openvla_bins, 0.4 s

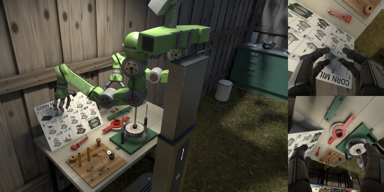R -214 -17 1483, -7 99 14, 100 7 2, 126, tips 19 -80 143, 18 80 144, -18 80 143, -18 -80 143. L -518 76 1266, -21 86 47, -19 44 -88, 30, tips 19 23 147, 18 -23 147, -18 -23 147, -18 23 146. Base. Camera 932, 7 -89 -46

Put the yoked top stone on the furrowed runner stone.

139 192 156 128 128 128 255 128 128 128 128 128 128 128 128 128 128 128 128 128 128 128 128 128 128 62 128 128 128 128 128 128 128 128 128 128 128 128 128 128 128
